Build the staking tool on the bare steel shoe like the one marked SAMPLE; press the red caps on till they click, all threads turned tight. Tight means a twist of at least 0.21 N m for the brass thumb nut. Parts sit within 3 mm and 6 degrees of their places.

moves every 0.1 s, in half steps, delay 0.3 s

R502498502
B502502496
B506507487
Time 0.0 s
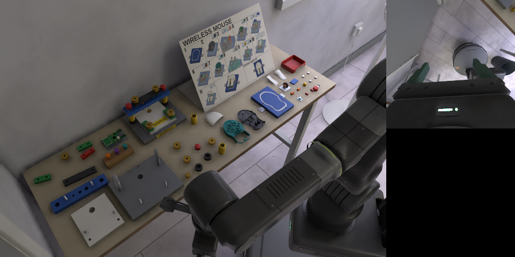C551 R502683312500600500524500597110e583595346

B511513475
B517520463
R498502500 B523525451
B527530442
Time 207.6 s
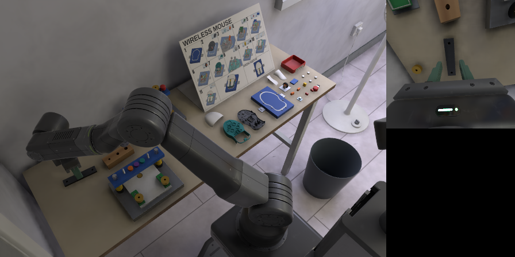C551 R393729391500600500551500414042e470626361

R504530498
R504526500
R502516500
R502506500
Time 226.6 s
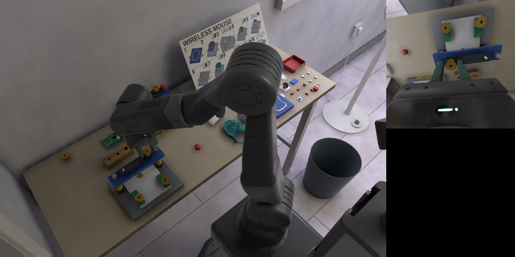C551 R456706394500600500422500437033e522596356

hold
hold
hold
R502498500502546500500
R502498500502594500500
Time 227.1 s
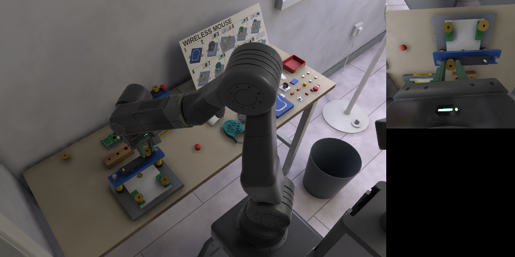C551 R456707394500600500425500434025e522596356

R502498500500612500500
R502498500500612500500
R502498500500612500500
R502498500500612500500
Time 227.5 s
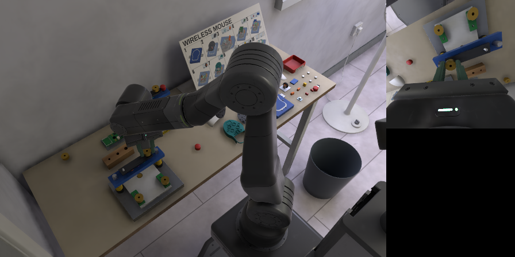C551 R456707394500600500404500474025e522596356

R502498500500612500500
R502498500500612500500
R502498500500612500500
R502500500500612500500
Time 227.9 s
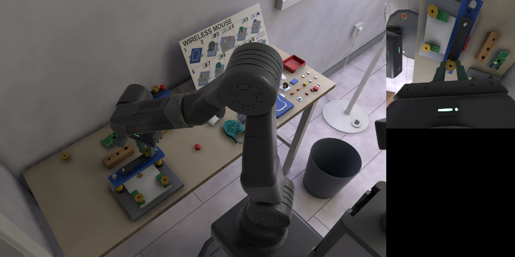C551 R456707394500600500416500555025e522596356

R502500500500612500500
R502500500500612500500
R502500500500612500500
R502500500500612500500
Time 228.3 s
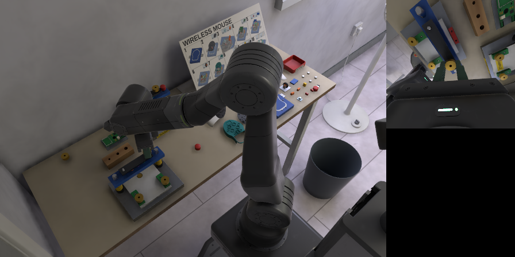C551 R456707394500600500475500597025e522596356

R502500500500612500500
R502500500500612500500
R502500500498612500500
R502500498498612500500
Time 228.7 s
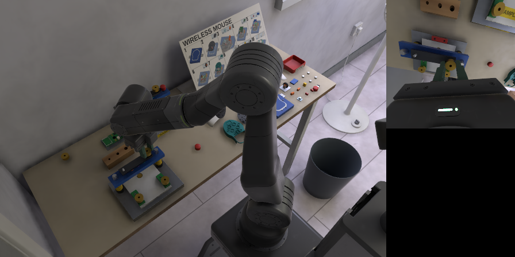C551 R456707394500600500564500577025e522596356

R502500498500612500500
R502500498500612500500
R502500500500612500500
R502500500500614500500
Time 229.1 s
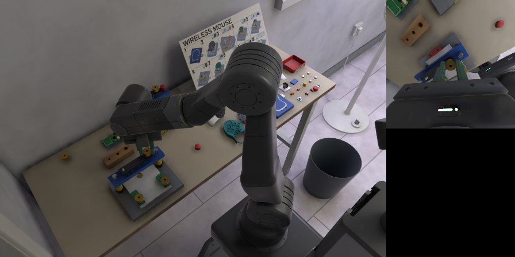C551 R456707394500600500599500513025e522596356

R502500500500614500500
R500500500500612500500
R500500500500612500500
R502500500500604500510
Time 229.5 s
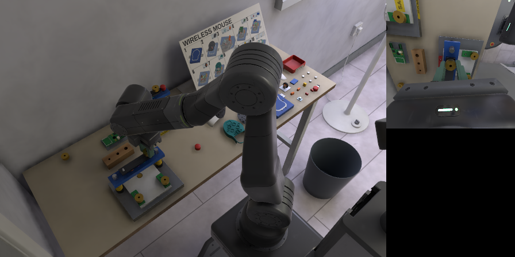C551 R456707394500600500568500426025e522596356

R502500500500564502508
R502500500500524500500
R500500500500504500500
hold
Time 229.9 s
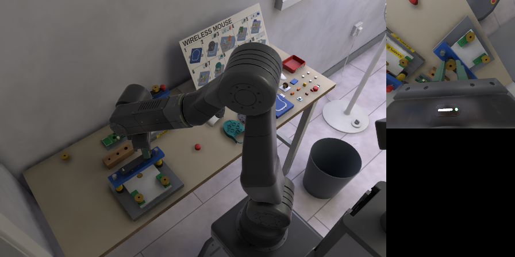C551 R456707394500600500497500400025e522596356

hold
hold
hold
R502498500500492500500
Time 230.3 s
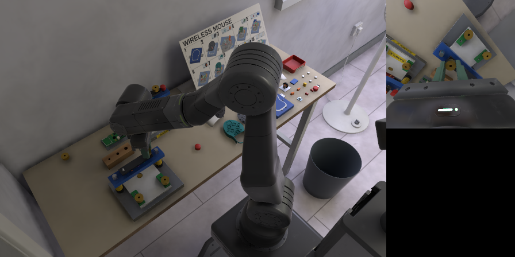C551 R456707394500600500492500400025e522596356

R502498500500454500500
R502498500500412500500
R502500498500392500500
R502500498500388502500
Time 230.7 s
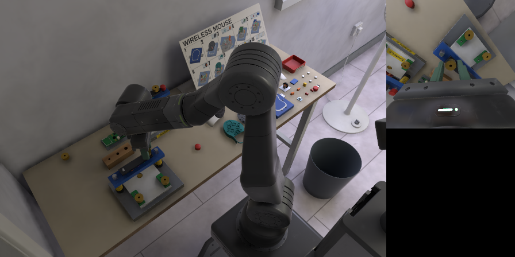C551 R456707394500600500499500400033e522596356

R502500500500388502500
R502498500500388500500
R500498500500388500500
R500500500500388500500
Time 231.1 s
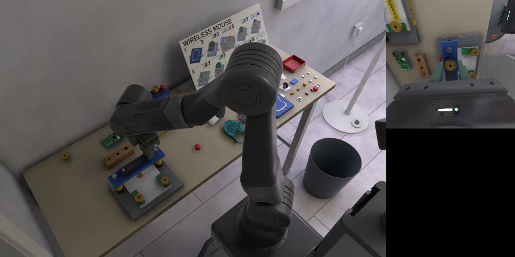C551 R456707394500600500572500430033e522596356

R502500500500388500500
R502498500500388500500
R502498500500388500500
R502500500500388500500
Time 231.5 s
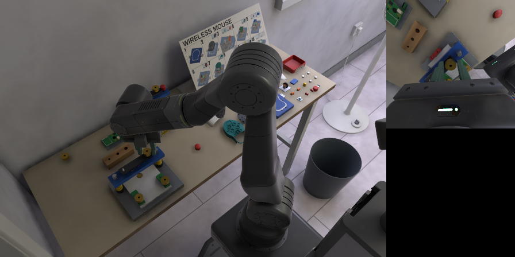C551 R456707394500600500600500507033e522596356

R502500500500388500500
R502500500500388500500
R500498500500388500500
R500498500500388500500
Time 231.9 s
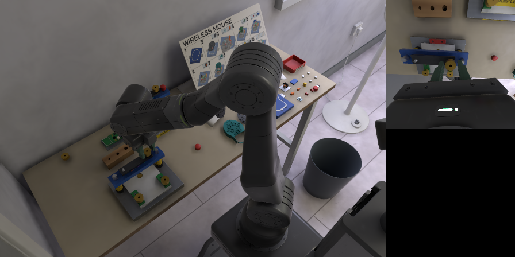C551 R456707394500600500561500579033e522596356

R502500500500388500500
R502500498500388500500
R502500498500388500500
R502498500500388500500
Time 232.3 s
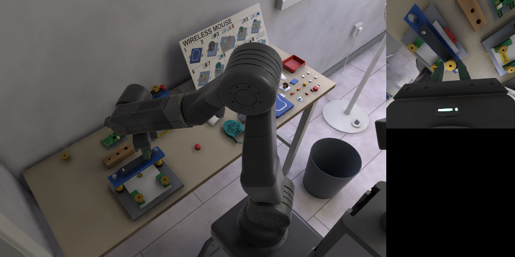C551 R456707394500600500481500598033e522596356

R502498500500388500500
R500498500500388502500
R500500500500388502500
R502500500500388500500
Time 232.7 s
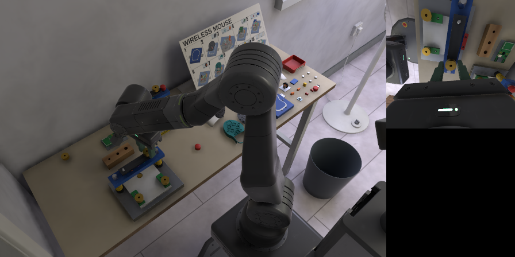C551 R456707394501600500414501551033e522596356

R502500500500388500500
R502498500500396500467
R502498500500436500500
R502498500500478500500
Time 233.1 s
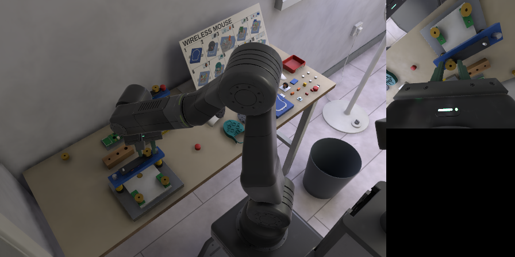C551 R456707394500600500405500469033e522596356

R500500500
hold
hold
hold
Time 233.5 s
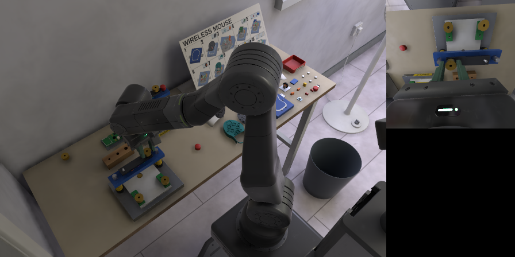C551 R456707394500600500424500435025e522596356

hold
R502500500500546502500
R502500500500594502500
R502500500500610500500
R502500500500610500500
R502500500500612500500
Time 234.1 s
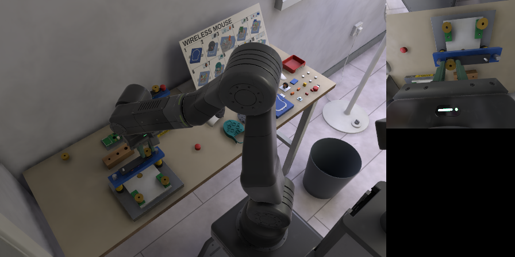C551 R456707394500600500416500446025e522596356

R502500500500612500500
R502500500500612500500
R502500500500612500500
R502500500500612500500
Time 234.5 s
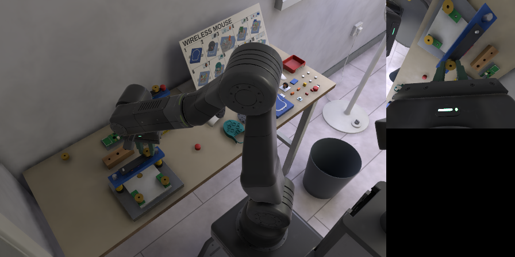C551 R456707394500600500403500526025e522596356

R502500500500612500500
R502500500500612500500
R502500500500612500500
R502500500500612500500
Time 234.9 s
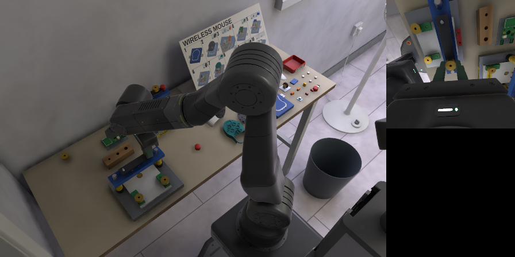C551 R456707394500600500446500584025e522596356

R502500500500612500500
R502500500500612500500
R502500500500612500500
R502500500500612500500
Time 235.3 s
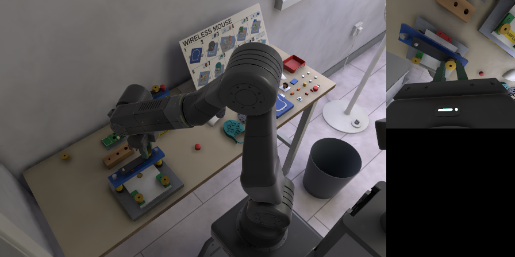C551 R456707394500600500527500596025e522596356

R502500500500612500500
R502500500500612500500
R502500500500612500500
R502500500500612500500
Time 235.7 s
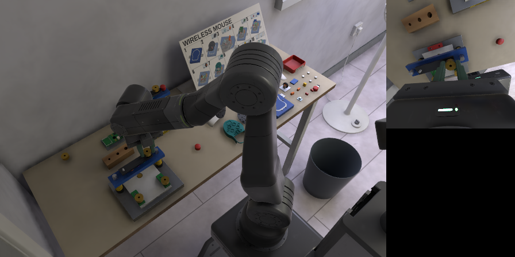C551 R456707394500600500590500543025e522596356

R502500500500612500500
R502500500500612500500
R502500500500612500500
R502500500500612500500
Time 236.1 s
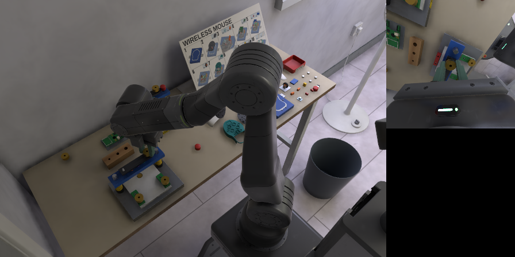C551 R456707394500600500588500452025e522596356

R502500500500604500510
R502500500500566500508
R502500500500524500500
hold
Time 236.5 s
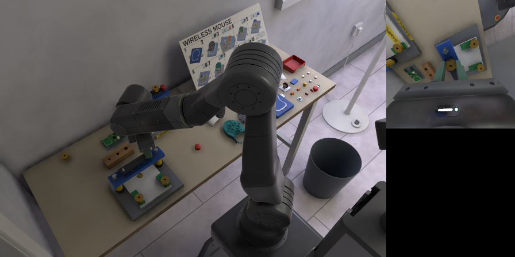C551 R456707394500600500522500403025e522596356

hold
R500500500
R500500500500492500500
R500500500500452500500
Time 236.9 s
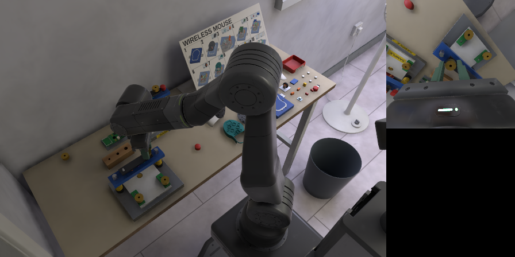C551 R456707394500600500493500400031e522596356

R502498500500410500500
R502498498500392500500
R502498498500390500500
R502500500500388500500
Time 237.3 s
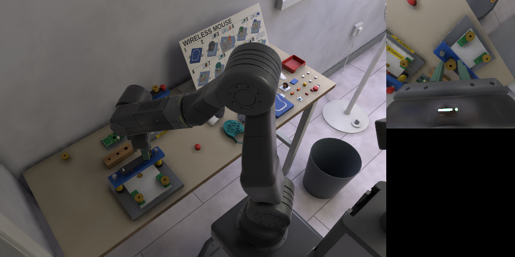C551 R456707394500600500508500400033e522596356

R502500500500388500500
R502500500498388500500
R500498500498388500500
R500498500500388500500
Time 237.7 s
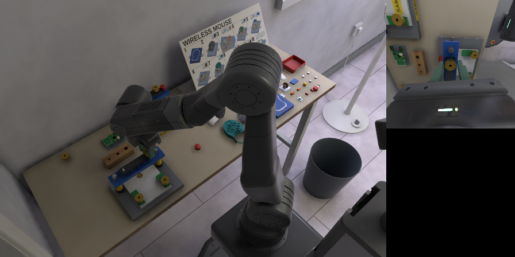C551 R456707394500600500579500439033e522596356

R502500500500388500500
R502500500500388500500
R502500500500388500500
R502498500500388500500
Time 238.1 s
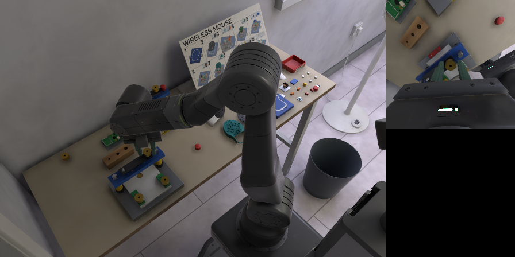C551 R456707394500600500598500518033e522596356

R502498500500388500500
R500498500500388500500
R500500500500388500500
R502500500500388500500
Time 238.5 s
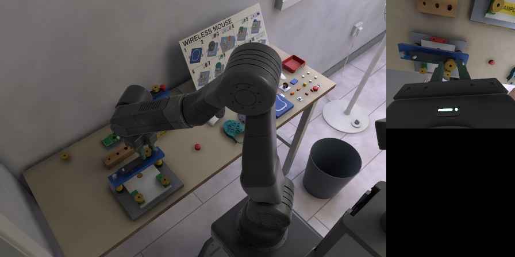C551 R456707394500600500551500586033e522596356

R502500500500388500500
R502498498500388500500
R502498498500388500500
R502500500500388500500
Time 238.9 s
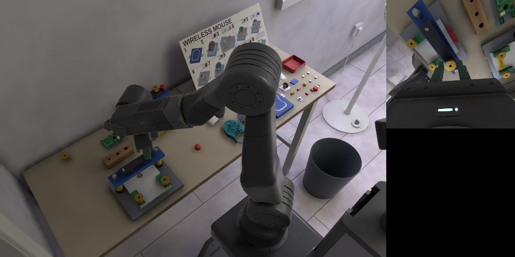C551 R456707394500600500470500595033e522596356

R500500500500388500500
R500500500500388500500
R502498500500388500500
R502498500500388500500
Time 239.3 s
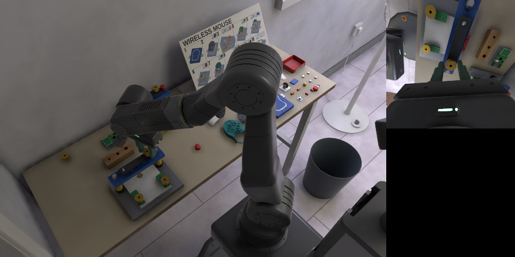C551 R456707394500600500409500541033e522596356

R502498500500396500467
R502500500500436500500
R502500500500478500500
hold
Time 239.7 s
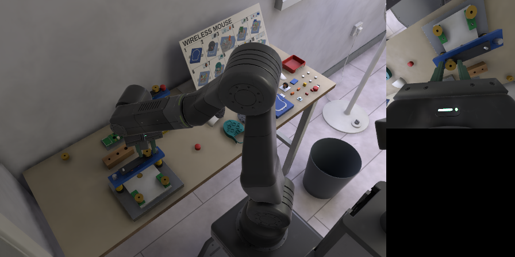C551 R456707394500600500409500458033e522596356

hold
hold
R502500500500546502500
R502500500500594502500
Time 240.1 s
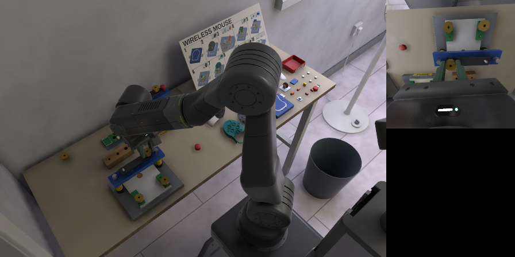C551 R456707394500600500425500434025e522596356

R502500500500612500500
R502500500500612500500
R502500500500612500500
R502500500500612500500
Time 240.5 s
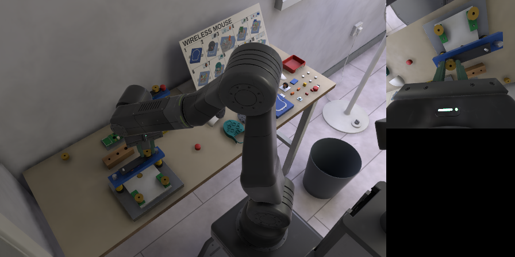C551 R456707394500600500404500474025e522596356

R502500500500612500500
R502500500500612500500
R502500500500612500500
R502500500500612500500
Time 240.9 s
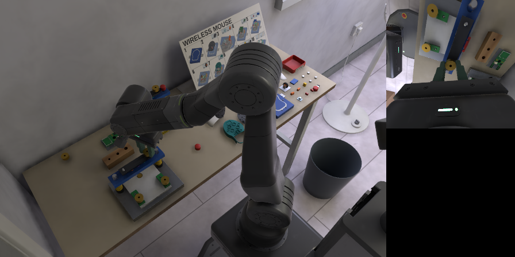C551 R456707394500600500416500555025e522596356

R502500500500612500500
R502500500500612500500
R502500500500612500500
R502500500500612500500
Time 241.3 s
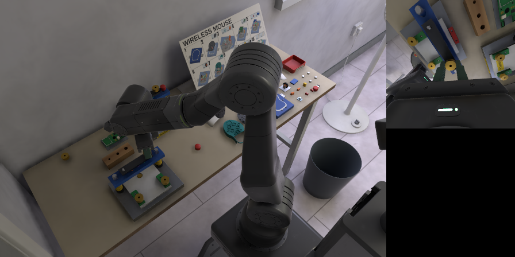C551 R456707394500600500475500597025e522596356

R502500500500612500500
R502500500500612500500
R502500500500612500500
R502500500500612500500
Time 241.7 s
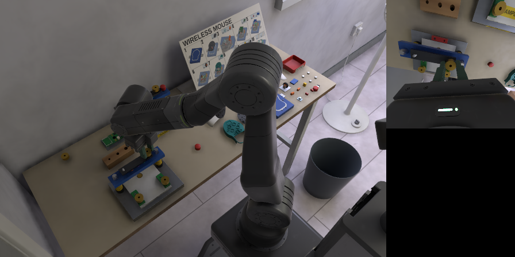C551 R456707394500600500564500577025e522596356

R502500500500612500500
R502500500500612500500
R502500500500612500500
R502500500500612500500
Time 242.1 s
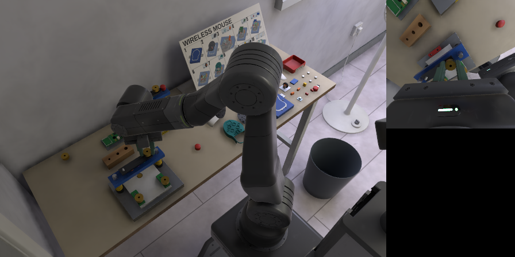C551 R456707394500600500599500513025e522596356

R502500500500612500500
R502500500500612500500
R502500500500612500500
R502500500500604500510
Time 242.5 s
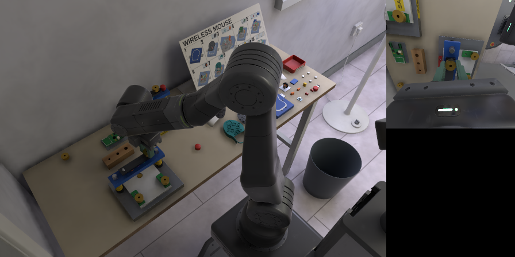C551 R456707394500600500568500427025e522596356

R502500500500566500508
hold
R502500500500504500500
hold
